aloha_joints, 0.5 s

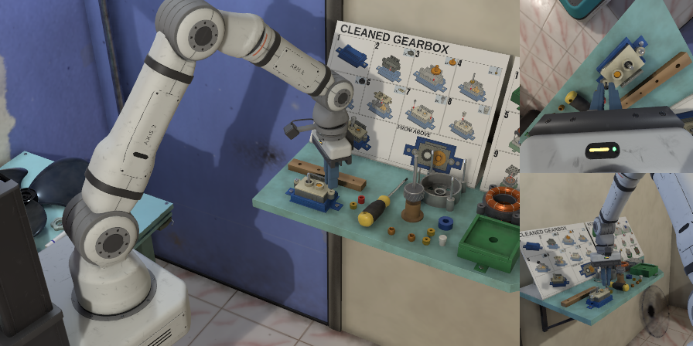R joints 16 29 105 0 47 -166, 558 -140 67, -1 0 -100, 49 87 0, 8. Torso joints 464. Camera -559 -1036 1108, 58 58 -58, 68 -73 -5
[0.274, 0.498, 1.832, 0.002, 0.818, -2.900, 0.07, 0.464]

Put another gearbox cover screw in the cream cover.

[0.275, 0.507, 1.838, 0.002, 0.803, -2.900, 0.00, 0.464]
